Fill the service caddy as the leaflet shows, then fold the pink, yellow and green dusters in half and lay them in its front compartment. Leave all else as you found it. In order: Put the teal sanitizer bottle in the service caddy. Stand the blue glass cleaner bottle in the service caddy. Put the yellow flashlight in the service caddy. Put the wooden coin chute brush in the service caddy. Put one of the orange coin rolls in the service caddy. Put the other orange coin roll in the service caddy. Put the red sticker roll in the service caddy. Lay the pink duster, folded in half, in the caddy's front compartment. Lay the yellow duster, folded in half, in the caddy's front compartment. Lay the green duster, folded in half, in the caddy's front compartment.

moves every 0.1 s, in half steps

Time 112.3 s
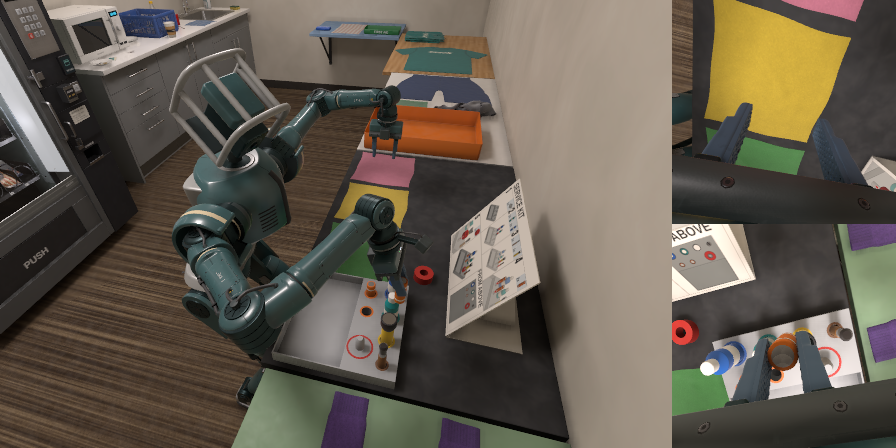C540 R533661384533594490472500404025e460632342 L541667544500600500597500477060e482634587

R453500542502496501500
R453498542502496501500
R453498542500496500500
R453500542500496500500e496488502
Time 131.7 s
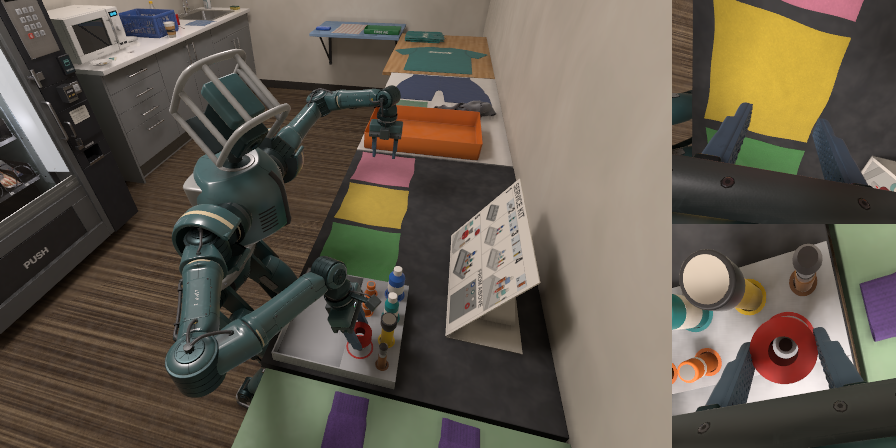C540 R511697376533594490471500404056e437646331 L541667544500600500597500477060e482634587

R500508500
R500510500
R500512500
R500512500
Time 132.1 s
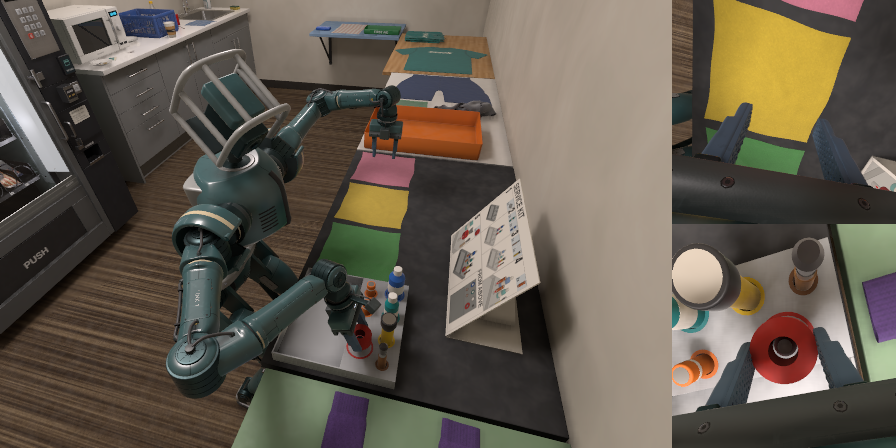C540 R511699376533594490471500404056e437647331 L541667544500600500597500477060e482634587

R500514500
R500516500
R500516500
R500514500
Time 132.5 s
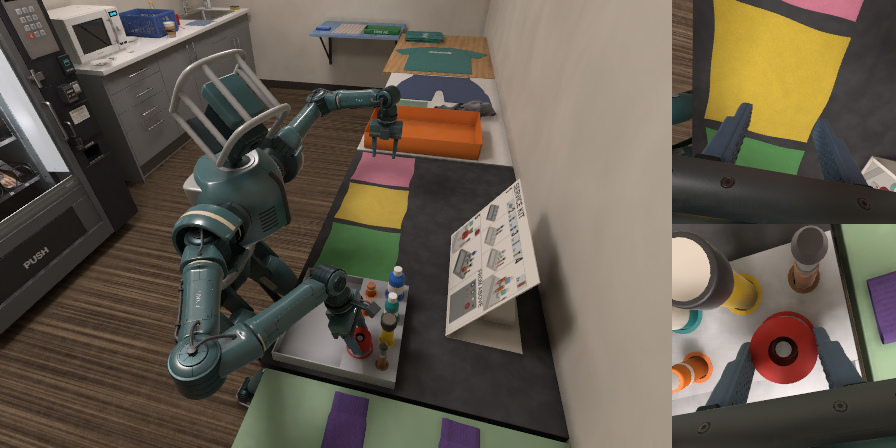C540 R511702376533594490471500404056e437648331 L541667544500600500597500477060e482634587

R500512500e501498498
R500516500e501498498
R500518500
R500512500
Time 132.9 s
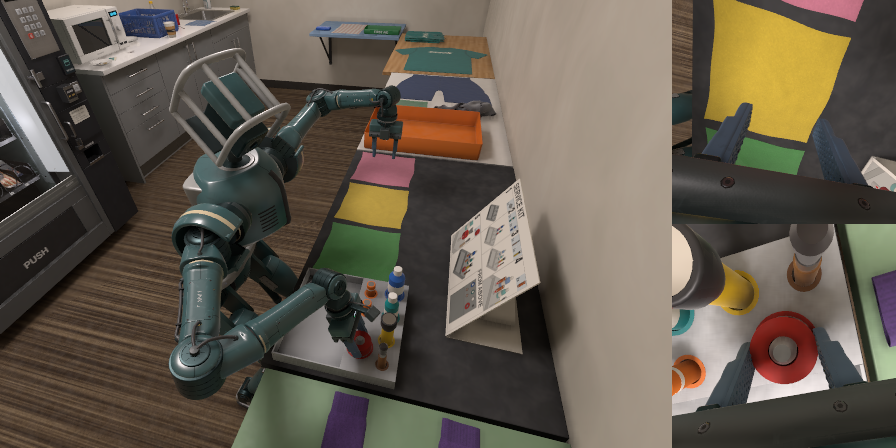C540 R511706376533594490471500404056e437648331 L541667544500600500597500477060e482634587

hold
hold
hold
R500500500502500501521
hold
